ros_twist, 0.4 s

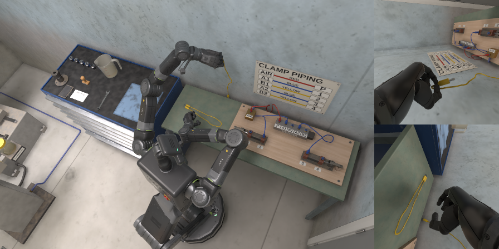R 396 148 121, 78 -13 -62, 17 99 0, 11, tips 18 28 106, 17 66 108, 7 44 74, -10 40 66, -21 39 60. L 596 97 506, 77 0 -64, 0 100 0, 0, tips 18 -39 106, 19 -52 109, 6 -45 62, -10 -43 56, -22 -42 50. Base. Camera -91 -534 1594, 25 42 -87, 66 -73 -16

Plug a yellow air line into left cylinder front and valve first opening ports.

right_twist: {linear: {x: 0.000, y: 0.000, z: 0.000}, angular: {x: 0.00, y: 0.00, z: 0.00}}
right_gripper: {position: 0.011}
right_thumb: {thumb_x: 0.000, thumb_y: 0.000, thumb_z: 0.000}
right_index: {index_x: 0.000, index_y: 0.000, index_z: 0.000}
right_middle: {middle_x: 0.000, middle_y: 0.000, middle_z: 0.000}
right_ring: {ring_x: 0.000, ring_y: 0.000, ring_z: 0.000}
right_little: {little_x: 0.000, little_y: 0.000, little_z: 0.000}
left_twist: {linear: {x: 0.000, y: 0.000, z: 0.000}, angular: {x: 0.00, y: 0.00, z: 0.00}}
left_gripper: {position: 0.000}
left_thumb: {thumb_x: 0.000, thumb_y: 0.000, thumb_z: 0.000}
left_index: {index_x: 0.000, index_y: 0.000, index_z: 0.000}
left_middle: {middle_x: 0.000, middle_y: 0.000, middle_z: 0.000}
left_ring: {ring_x: 0.000, ring_y: 0.000, ring_z: 0.000}
left_little: {little_x: 0.000, little_y: 0.000, little_z: 0.000}
cmd_vel: {linear: {x: 0.000, y: 0.000}, angular: {z: 0.000}}
